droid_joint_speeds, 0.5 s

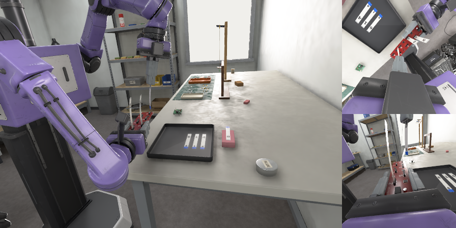R joints 112 0 4 80 115 -116 70, 496 -24 89, -26 97 0, 97 26 0, 49. L joints 146 -3 23 77 28 -89 3, 521 52 218, -15 -18 -97, -68 -70 23, 0. Torso joints 664. Camera 816 -465 330, -39 85 -37, 92 38 -9

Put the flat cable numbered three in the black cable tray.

[0.00, 0.00, 0.00, 0.00, 0.00, 0.00, 0.00, 0.58, -0.19, 0.15, -0.16, 0.02, 0.21, 0.44, 0.32, 1.00, 0.000]
